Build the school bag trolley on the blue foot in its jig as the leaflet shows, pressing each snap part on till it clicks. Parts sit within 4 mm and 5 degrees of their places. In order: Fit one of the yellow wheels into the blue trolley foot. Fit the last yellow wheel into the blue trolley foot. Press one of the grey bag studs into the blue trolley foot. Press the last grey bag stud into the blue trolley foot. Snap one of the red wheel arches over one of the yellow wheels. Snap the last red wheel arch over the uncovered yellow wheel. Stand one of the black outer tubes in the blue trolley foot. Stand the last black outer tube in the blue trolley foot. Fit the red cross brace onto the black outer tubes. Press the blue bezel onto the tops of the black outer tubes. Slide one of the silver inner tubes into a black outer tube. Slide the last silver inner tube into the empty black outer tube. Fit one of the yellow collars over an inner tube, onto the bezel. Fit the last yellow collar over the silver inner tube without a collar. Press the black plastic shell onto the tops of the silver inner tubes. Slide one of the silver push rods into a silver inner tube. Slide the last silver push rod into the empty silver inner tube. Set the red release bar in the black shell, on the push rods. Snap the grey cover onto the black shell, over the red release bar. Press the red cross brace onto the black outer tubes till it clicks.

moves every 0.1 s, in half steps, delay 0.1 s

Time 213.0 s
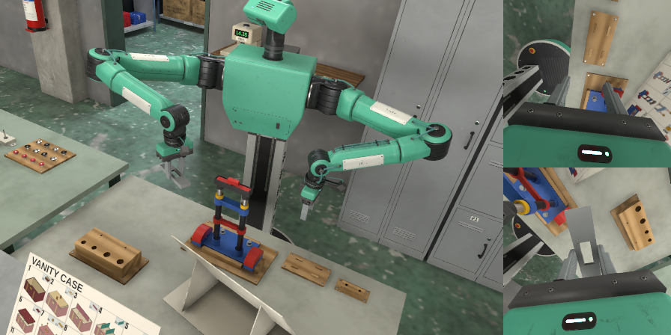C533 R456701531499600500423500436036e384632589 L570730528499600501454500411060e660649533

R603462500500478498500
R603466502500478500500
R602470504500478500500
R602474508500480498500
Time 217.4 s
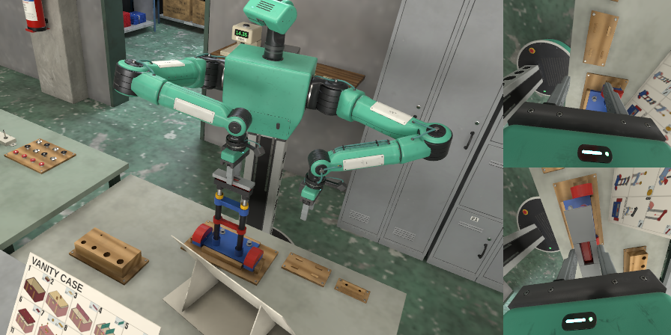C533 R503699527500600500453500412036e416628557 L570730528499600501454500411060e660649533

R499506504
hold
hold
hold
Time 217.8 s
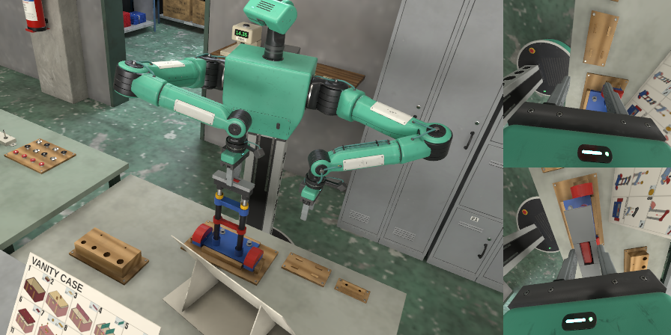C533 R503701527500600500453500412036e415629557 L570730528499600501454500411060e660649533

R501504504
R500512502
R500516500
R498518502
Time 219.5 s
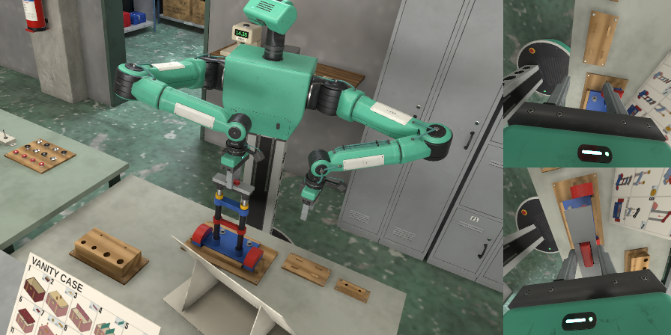C533 R503703527500600500453500412036e416631556 L570730528499600501454500411060e660649533

hold
R498496502
R498498502500500500514
R499500504
hold
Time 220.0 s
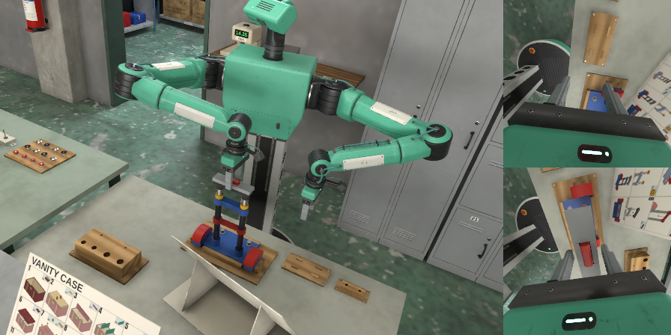C533 R503703527500600500453499412050e416631556 L570730528499600501454500411060e660649533

hold
R498494502
R500466502499496496500
R502438500497494492460
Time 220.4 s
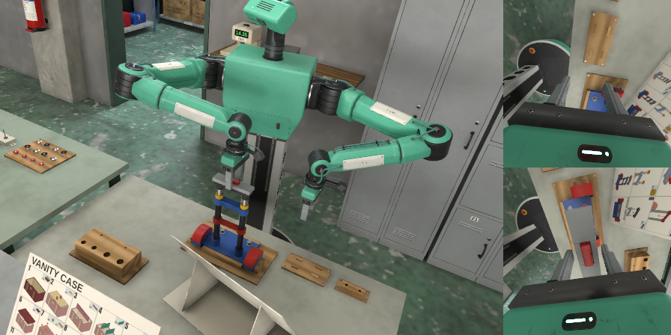C533 R503702527500600500454500411050e416631556 L570730528499600501454500411060e660649533

R507426489492488485460e482474519
R513428476491480477460
R520444455490476475478
R524466438490476473500
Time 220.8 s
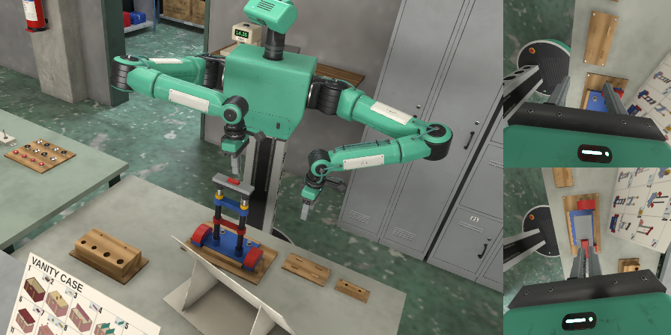C533 R506687523514599495464500407000e412626560 L570730528499600501454500411060e660648533

R525500432492478473500
R523528436492478473500
R517548447492478471500
R510560458494478471500
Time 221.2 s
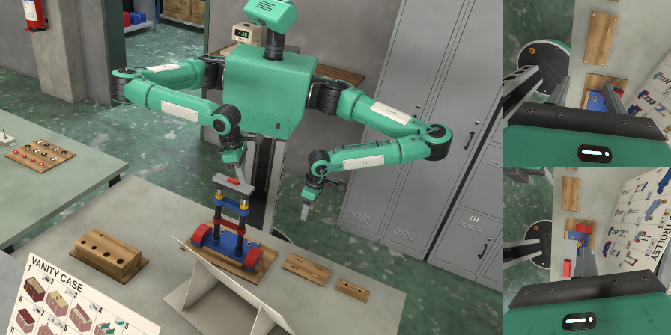C533 R511688508534594494481500402000e411636558 L570730528499600501454500411060e660649533

R502568471496478470500
R498572482498478470500
R493574491498478472500
R490576501498476472500
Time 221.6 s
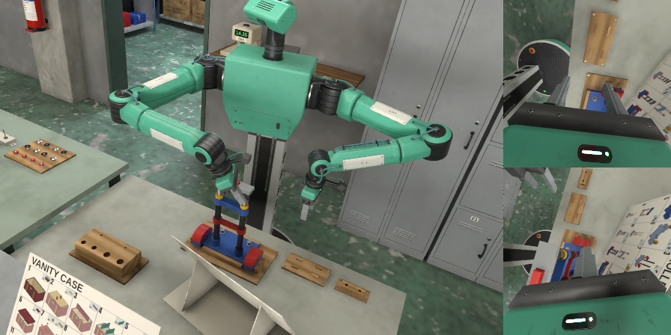C533 R512704501555584500499501400000e409655559 L570730528499600501454500411060e660649533

R486572512500476470500
R479572521502478471500e492580529
R476566528504478471500
R472562534506476471500
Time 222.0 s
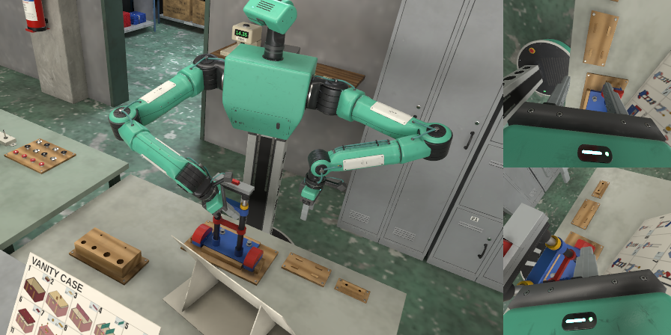C533 R508720504570570512517500401000e406674565 L570730528499600501454500411060e660649533

R470558543506478473500
R466554549506478473500
R465546553508476473500
R464540558511476474500
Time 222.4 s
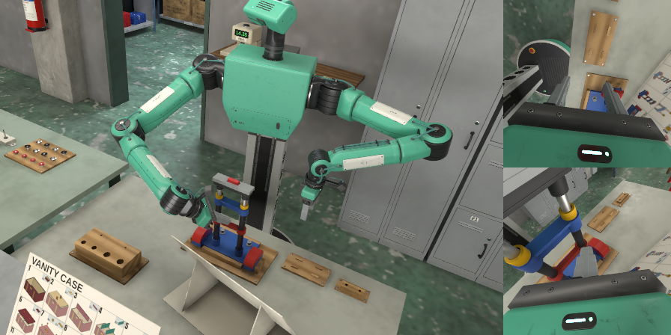C533 R501732513580553528534500406000e405689573 L570730528499600501454500411060e660649533

R469530553509482479500
R475520540508486485500
R487510524505492491500
hold
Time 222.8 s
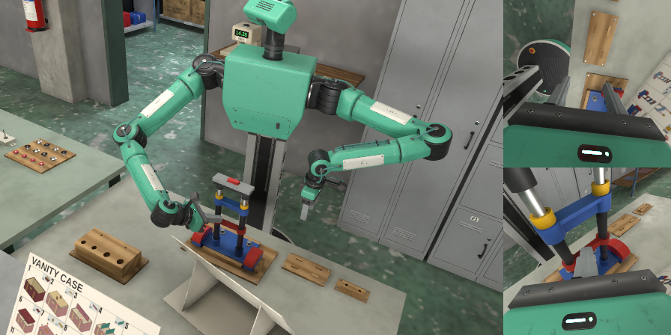C533 R495739523582538542545500411000e405697579 L570730528499600501454500411060e660649533

hold
hold
R498498502
R503500504
R520506511
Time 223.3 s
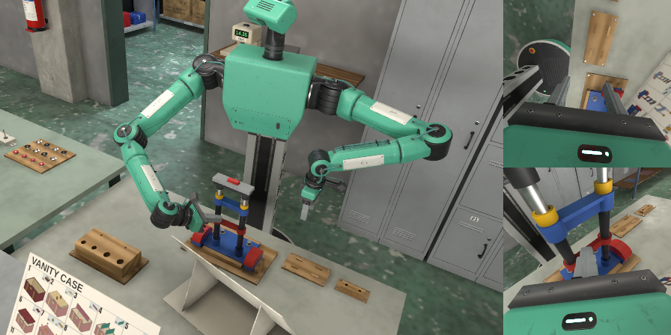C533 R495739523582538542546500411000e405698580 L570730528499600501454500411060e660649533

R537512519498498500500
R539516521
R533518518
R520524511
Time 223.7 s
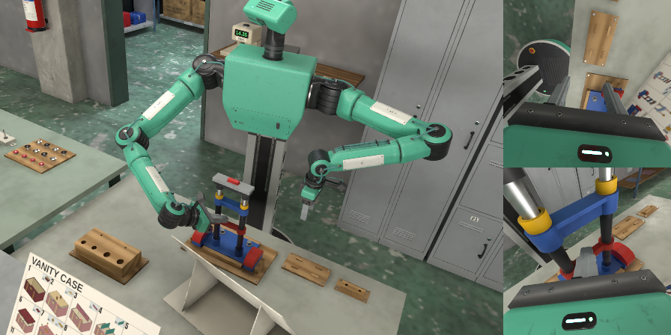C533 R502741526582538543546499411000e407700580 L570730528499600501454500411060e660649533

R507528505
R498530502
R495536505
R495538505e504504497
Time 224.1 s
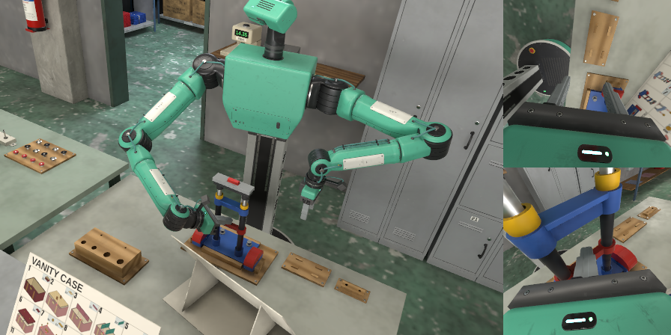C533 R505743527583536543547498412000e409702579 L570730529499600501454500411060e660648533

hold
hold
hold
R497518508
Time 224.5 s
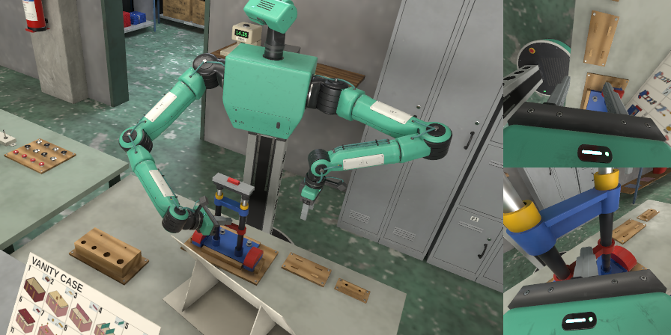C533 R504743526584534543547498411000e410702579 L570730529499600501454500411060e660649533

R495500507
R483484496
R468470488
R462466485
